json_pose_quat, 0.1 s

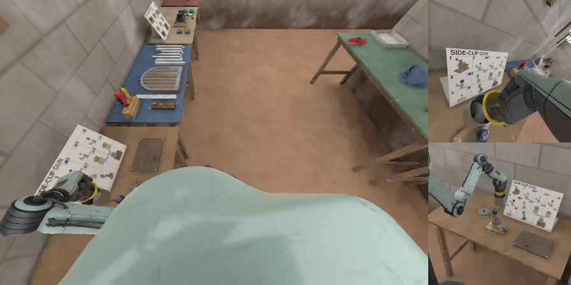R 398 438 313, 0 0 -100, 99 12 0, 0, tips 20 43 149, 22 69 150, 8 55 76, -14 52 67. Base. Camera 92 -24 942, 46 -18 -87, -36 -93 0
{"arm": {"position": [0.398, 0.438, 0.313], "rotation": [0.001, -0.663, -0.749, -0.001], "gripper": 0.000, "thumb": [0.020, 0.043, 0.149], "index": [0.022, 0.069, 0.150], "middle": [0.008, 0.055, 0.076], "ring": [-0.014, 0.052, 0.067]}, "base": [0.000, 0.000, 0.000]}

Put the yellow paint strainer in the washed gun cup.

{"arm": {"position": [0.397, 0.449, 0.305], "thumb": [0.023, 0.055, 0.145], "index": [0.023, 0.057, 0.146], "middle": [0.008, 0.054, 0.076]}}
